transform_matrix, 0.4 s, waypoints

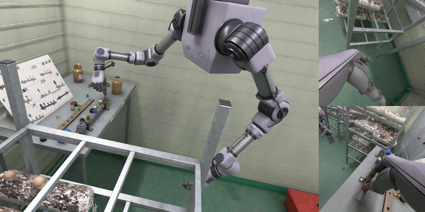R 407 -415 976, -24 10 -96, 42 91 -1, 1, tips 16 35 125, 21 56 126, 5 44 67, -12 42 59, -27 39 54. L 50 136 758, 29 -85 -44, -56 -52 64, 96, tips 15 12 123, 26 -105 124, 5 -106 125, -16 -106 122, -40 -102 103. Base. Camera 547 742 1546, -36 -80 -48, -93 34 13
right matrix: -0.874 0.421 -0.244 0.407 0.409 0.907 0.101 -0.415 0.263 -0.012 -0.965 0.976; gripper: 0.001; thumb: 0.016 0.035 0.125; index: 0.021 0.056 0.126; middle: 0.005 0.044 0.067; ring: -0.012 0.042 0.059; little: -0.027 0.039 0.054
left matrix: 0.776 -0.561 0.289 0.050 -0.063 -0.525 -0.849 0.136 0.627 0.641 -0.443 0.758; gripper: 0.096; thumb: 0.015 0.012 0.123; index: 0.026 -0.105 0.124; middle: 0.005 -0.106 0.125; ring: -0.016 -0.106 0.122; little: -0.040 -0.102 0.103
base: 0.000 0.000 0.000

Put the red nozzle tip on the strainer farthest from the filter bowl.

right matrix: -0.874 0.421 -0.243 0.408 0.409 0.907 0.099 -0.416 0.262 -0.013 -0.965 0.972; gripper: 0.000; thumb: 0.017 0.041 0.123; index: 0.020 0.051 0.125; ring: -0.012 0.042 0.058; little: -0.028 0.039 0.054
left matrix: 0.776 -0.561 0.288 0.049 -0.063 -0.525 -0.849 0.136 0.627 0.641 -0.443 0.758
